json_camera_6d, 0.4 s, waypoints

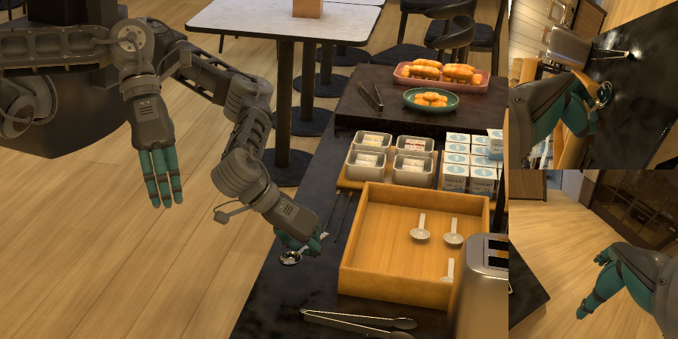R -133 17 1303, 15 87 46, 18 44 -88, 96, tips 15 -12 123, 21 106 124, 4 106 125, -13 107 122. L 102 164 1612, 30 63 71, -81 -22 54, 4, tips 17 -31 106, 19 -54 108, 6 -45 64, -10 -42 58. Base. Camera 903, 2 -90 -43
{"right": {"position": [-0.133, 0.017, 1.303], "rotation": [0.973, -0.212, 0.092, 0.178, 0.436, -0.882], "gripper": 0.096, "thumb": [0.015, -0.012, 0.123], "index": [0.021, 0.106, 0.124], "middle": [0.004, 0.106, 0.125], "ring": [-0.013, 0.107, 0.122]}, "left": {"position": [0.102, 0.164, 1.612], "rotation": [-0.495, 0.743, -0.451, -0.815, -0.217, 0.537], "gripper": 0.004, "thumb": [0.017, -0.031, 0.106], "index": [0.019, -0.054, 0.108], "middle": [0.006, -0.045, 0.064], "ring": [-0.010, -0.042, 0.058]}, "base": [0.000, 0.000, 0.000]}

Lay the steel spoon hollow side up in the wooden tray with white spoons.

{"right": {"position": [-0.133, 0.017, 1.303], "rotation": [0.973, -0.211, 0.092, 0.178, 0.436, -0.882], "gripper": 0.096, "thumb": [0.015, -0.012, 0.123], "index": [0.021, 0.106, 0.124], "middle": [0.004, 0.106, 0.125], "ring": [-0.013, 0.107, 0.122]}, "left": {"position": [0.113, 0.134, 1.603], "rotation": [-0.495, 0.743, -0.450, -0.816, -0.220, 0.535], "gripper": 0.001, "thumb": [0.017, -0.032, 0.105], "index": [0.020, -0.050, 0.105], "middle": [0.006, -0.045, 0.065], "ring": [-0.010, -0.041, 0.058]}, "base": [0.000, 0.000, 0.000]}
